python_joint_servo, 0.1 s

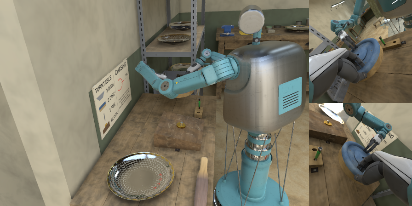R joints 68 7 -51 76 74 -70 -34, 539 76 156, 1 17 -99, 10 98 17, 15, tips 15 36 124, 24 66 125, 6 67 125. L joints 65 35 -25 60 91 -103 -80, 558 285 154, -2 -17 -98, 6 98 -18, 15, tips 15 -33 124, 24 -64 125, 5 -63 126. Torso joints 243. Base. Camera -740 1082 811, 78 -43 -44, -51 -86 -6
right.servo_j([1.191, 0.117, -0.893, 1.327, 1.284, -1.227, -0.589])
right.gripper.move(0.015)
right.move_thumb(0.015, 0.036, 0.124)
right.move_index(0.024, 0.066, 0.125)
right.move_middle(0.006, 0.067, 0.125)
left.servo_j([1.128, 0.610, -0.428, 1.042, 1.581, -1.804, -1.401])
left.gripper.move(0.015)
left.move_thumb(0.015, -0.033, 0.124)
left.move_index(0.024, -0.064, 0.125)
left.move_middle(0.005, -0.063, 0.126)
torso.move(0.243)
base.move(0.000, 0.000, 0.000)

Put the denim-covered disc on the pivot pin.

right.servo_j([1.189, 0.121, -0.893, 1.336, 1.283, -1.227, -0.585])
right.gripper.move(0.000)
right.move_thumb(0.019, 0.068, 0.108)
right.move_index(0.021, 0.047, 0.118)
right.move_middle(0.005, 0.051, 0.118)
left.servo_j([1.125, 0.614, -0.426, 1.050, 1.582, -1.804, -1.398])
left.gripper.move(0.000)
left.move_thumb(0.019, -0.066, 0.108)
left.move_index(0.021, -0.047, 0.118)
left.move_middle(0.005, -0.045, 0.117)
base.move(-0.047, 0.007, 0.085)
